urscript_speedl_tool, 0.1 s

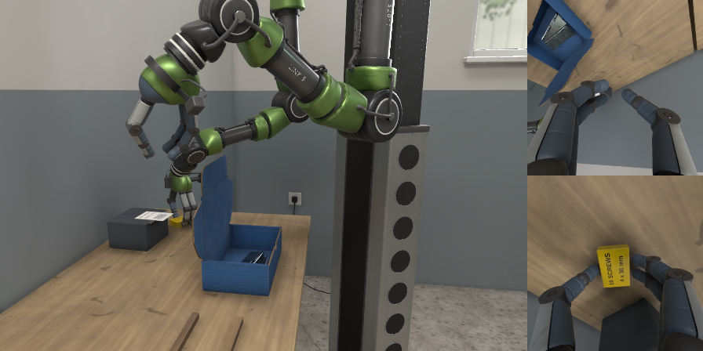R -250 375 1082, 0 100 0, 69 0 -72, 46, tips 0 -32 146, 12 31 147, -12 31 147. L -169 91 608, -28 91 32, -80 -3 -60, 18, tips 0 18 146, 12 -17 147, -12 -17 147. Base. Camera 396, 0 22 98, 100 0 0

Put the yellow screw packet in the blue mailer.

speedl(in_tool([0.000, 0.000, 0.000, 0.00, 0.00, 0.00]), a=5) # right
rq_move(181) # right
set_thumb([0.000, 0.014, 0.000]) # right
set_index([0.000, -0.016, 0.000]) # right
set_middle([0.000, -0.014, 0.000]) # right
speedl(in_tool([0.000, 0.000, 0.000, 0.00, 0.00, 0.00]), a=5) # left
rq_move(218) # left
set_thumb([0.000, 0.000, 0.000]) # left
set_index([0.000, 0.000, 0.000]) # left
set_middle([0.000, 0.000, 0.000]) # left
set_base([0.000, 0.000, 0.00])
